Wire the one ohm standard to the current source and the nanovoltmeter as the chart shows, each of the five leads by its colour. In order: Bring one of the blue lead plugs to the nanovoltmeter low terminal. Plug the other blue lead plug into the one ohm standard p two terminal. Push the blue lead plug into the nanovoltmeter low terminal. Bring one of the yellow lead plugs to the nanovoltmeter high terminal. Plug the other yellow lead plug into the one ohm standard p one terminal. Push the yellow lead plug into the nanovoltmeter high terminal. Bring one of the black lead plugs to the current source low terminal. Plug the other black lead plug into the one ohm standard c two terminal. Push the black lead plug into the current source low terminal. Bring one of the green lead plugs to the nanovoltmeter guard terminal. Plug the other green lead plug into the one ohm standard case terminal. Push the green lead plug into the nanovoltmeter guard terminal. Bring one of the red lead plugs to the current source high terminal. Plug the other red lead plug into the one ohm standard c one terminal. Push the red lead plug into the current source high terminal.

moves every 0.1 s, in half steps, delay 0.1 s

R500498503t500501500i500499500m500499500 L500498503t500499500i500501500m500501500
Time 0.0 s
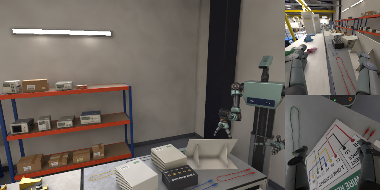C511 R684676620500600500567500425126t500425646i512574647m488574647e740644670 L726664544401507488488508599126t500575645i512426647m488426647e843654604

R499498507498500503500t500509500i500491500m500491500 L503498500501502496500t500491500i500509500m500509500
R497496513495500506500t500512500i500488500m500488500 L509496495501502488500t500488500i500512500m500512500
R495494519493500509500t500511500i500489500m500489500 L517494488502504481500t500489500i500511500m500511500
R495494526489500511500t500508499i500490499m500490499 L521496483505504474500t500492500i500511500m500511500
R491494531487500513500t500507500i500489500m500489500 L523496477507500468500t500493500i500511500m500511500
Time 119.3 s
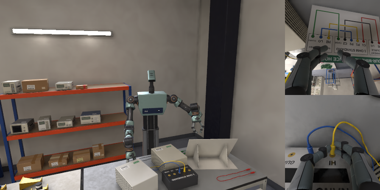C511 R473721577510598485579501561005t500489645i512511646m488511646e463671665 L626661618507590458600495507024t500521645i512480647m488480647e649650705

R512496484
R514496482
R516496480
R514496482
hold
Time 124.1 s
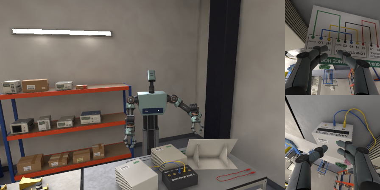C511 R469673582497584446580534549024t500479645i512520646m488520646e464676673 L625664620509591458599498515024t500521645i512480647m488480647e648651705

L455582554500440522500
L453588558500436526500
L453586558500434526500
L453586558498432528500
L455584556496434528500
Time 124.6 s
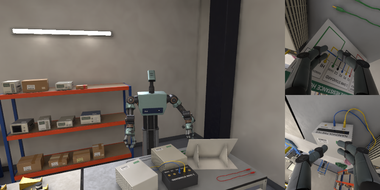C511 R469673582497584446580534549024t500479645i512520646m488520646e464676673 L613686633511593464573517566024t500521645i512480647m488480647e635668718

L455582556496434528500
L457580556498434528500
L466564546498446524500
L474546534498460516500
L486524518500478508500
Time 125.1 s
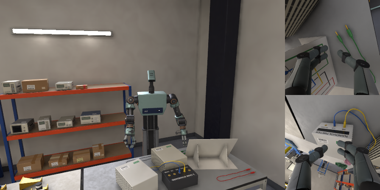C511 R469673582497584446580534549024t500479645i512520646m488520646e464676673 L603707647508594466521531592024t500521645i512480647m488480647e612678739

hold
L500500502
hold
L500496502
R498490504e502492500 L500488502e506490498
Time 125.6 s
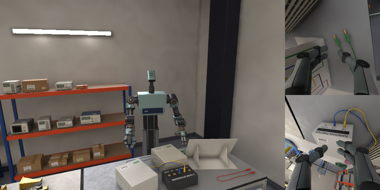C511 R469673582497584446580534549024t500479645i512520646m488520646e464676673 L602709648508594467515532594024t500521645i512480647m488480647e606679742

R498474502e502476500 L500474502e506474500
R500458502e502462498 L500460502e504462500
R500448502e502456496 L500450502e504458496
R500446502e502454494 L498446502e506458494
R498454502e500458498 L498452502e502458498
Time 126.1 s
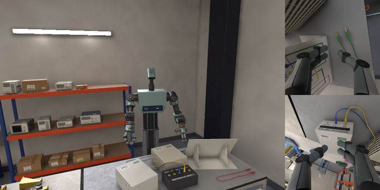C511 R469664582497584446580534549024t500479645i512520646m488520646e465669673 L602699648508594467515532594024t500521645i512480647m488480647e608672742

R498458502e500458502 L500458502e500458498
R500458504e502458502 L500458502e500458500
R500458504e502460500 L498458502e500460498
R500460502e500460502 L498460502e498460500
R498470502e500464508 L500470502e494460504
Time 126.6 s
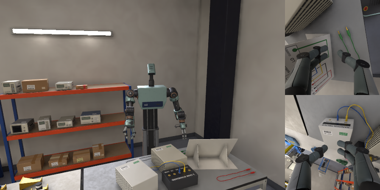C511 R469653582497584446580534549024t500479645i512520646m488520646e465657672 L602688648508594467515532594024t500521645i512480647m488480647e608661742

L500486502
hold
hold
hold
hold
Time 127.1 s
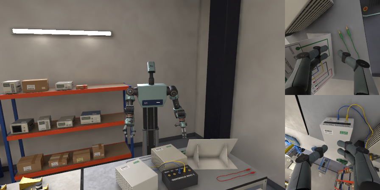C511 R469650582497584446580534549024t500479645i512520646m488520646e464653673 L602686648508594467515531594024t500521645i512480647m488480647e607656742

B500500501
B501495504
B502486509
B504476515
B505467521
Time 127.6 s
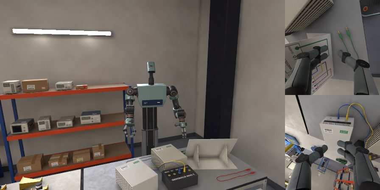C511 R469650581498584446579534551024t500479645i512520646m488520646e463653672 L601686649508594467513532594024t500521645i512480647m488480647e604656743

B507458527
R492500500 B508451533
B510445537
B511441539
B512435543
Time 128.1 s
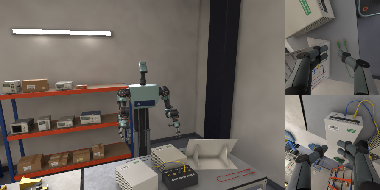C511 R462650568504584446573534559024t500479645i512520646m488520646e447653660 L585685651513594468502532595024t500521645i512480647m488480647e580656745

B512434544
B512432545
B512432545
B512432545
B512436543
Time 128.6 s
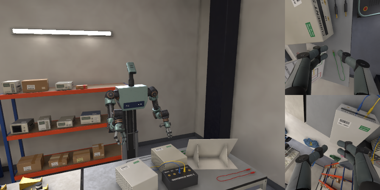C511 R455650549513584448562534571024t500479645i512520646m488520646e425653637 L562685651518594471487532594024t500521645i512480647m488480647e543656743

B511439541
B510445537
B509452532
B508457529
B505467522
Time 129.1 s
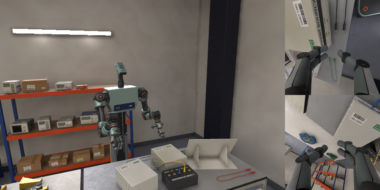C511 R452650532521584450551534579024t500479645i512520646m488520646e410653614 L543685648522594474473531591024t500521645i512480647m488480647e510656736

B503475517
B502483511
B501493505
hold
hold
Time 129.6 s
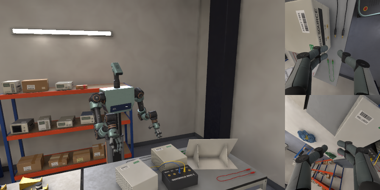C511 R451650527523584452548534581024t500479645i512520646m488520646e405653605 L537685647523594475469531590024t500521645i512480647m488480647e498656733

hold
hold
hold
L492534502514500512500
L491570504529500522500
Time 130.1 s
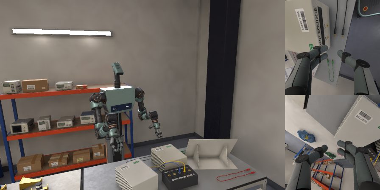C511 R452650527523584451548534581024t500479645i512520646m488520646e405653605 L538686648522595476469530590024t500521645i512480647m488480647e498656733

L495584497531500526500
L499580493526500523500
L499584493519500519500
L498580495512500511500
L498550499
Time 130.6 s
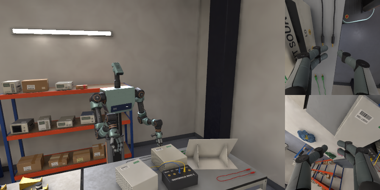C511 R452650527523584451548534581024t500479645i512520646m488520646e405653605 L537710647501600499466501594024t500521645i512480647m488480647e498660718

L498516504500500500500
hold
hold
hold
hold
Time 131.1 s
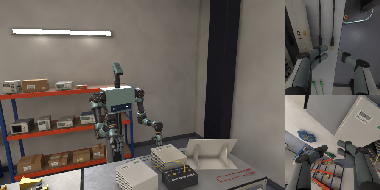C511 R452650527523584451548534581024t500479645i512520646m488520646e405653606 L537714647500600500466500594024t500521645i512480647m488480647e497661716

L500498500
L502498501
hold
hold
hold
L490520497
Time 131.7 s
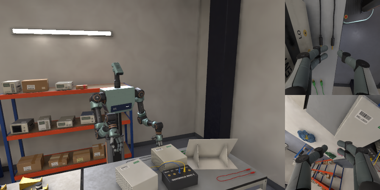C511 R452650527523584451548534581024t500479645i512520646m488520646e405653605 L537714647500600500465500594024t500521645i512480647m488480647e497661716

L485542494
L484554496
L490552497
L496540500
L499526502
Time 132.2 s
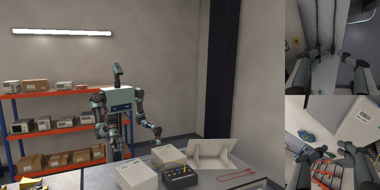C511 R452650527523584451548534581024t500479645i512520646m488520646e405653605 L535726646500600500466500594024t500521645i512480647m488480647e493662713

L499516502
L499512502
hold
Li500499500
hold
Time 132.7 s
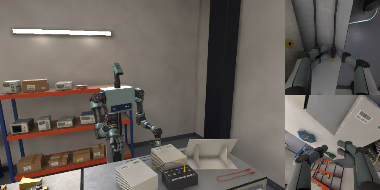C511 R452650527523584451548534581024t500479645i512520646m488520646e405653605 L535729645501600500466500594023t500521645i512481647m488480647e492662713

Li500498500
Lt500497500i500503500m500504500
Lt500496500i500504500m500505500
hold
Lt500496500i500504500m500505500
Lt500496500i500504500m500505500
L499502502499500502500t500496500i500504500m500505500
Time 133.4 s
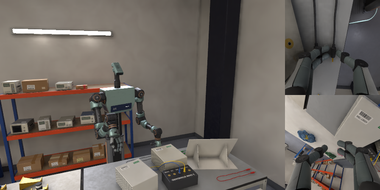C511 R452650527523584451548534581024t500479645i512520646m488520646e405653605 L535729645501600500466500594016t500518645i512484646m488485646e492662713

Lt500496500i500504500m500505500
Lt500498500i500504500m500505500
Lt500501500i500505500m500499500
Lt500491496i500506497m500507497
Lt500481491i500512494m500513494
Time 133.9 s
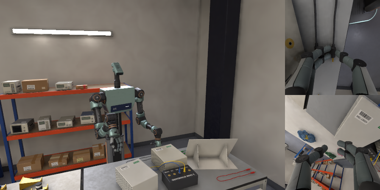C511 R452650527523584451548534581024t500479645i512520646m488520646e405653605 L535729645500600499466500594009t500516646i512489647m488489647e493662713

Lt500473486i500517491m500520490
Lt500475487m500519491
Li500518492
hold
Lt500477488
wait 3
L500496504
L500486504
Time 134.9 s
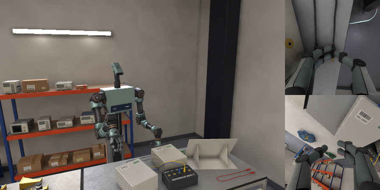C511 R452650527523584451548534581024t500479645i512520646m488520646e405653605 L535729645500600499466501594006t500513644i512490646m488490646e493662713

L499468502
L499454502
L499468502
L499488502
hold
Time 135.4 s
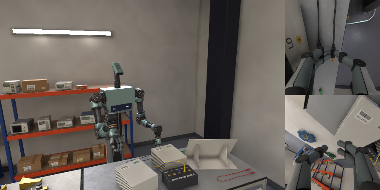C511 R452650527523584451548534581024t500479645i512520646m488520646e405653605 L535722646500600499466500594006t500513644i512490646m488490646e493661714

L499498502
L499496502
L499484502
L501468503500502500500
L502452505498508499500
L501442510496514498500
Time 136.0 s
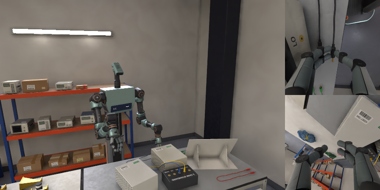C511 R452650527523584451548534581024t500479645i512520646m488520646e405653605 L535719646500600500466500594006t500513644i512490646m488490646e494661714

L499440515496524495500
L497442514495532497500
L495448509495534497500
L496450500492536498500
L496436491491536500500i500519491
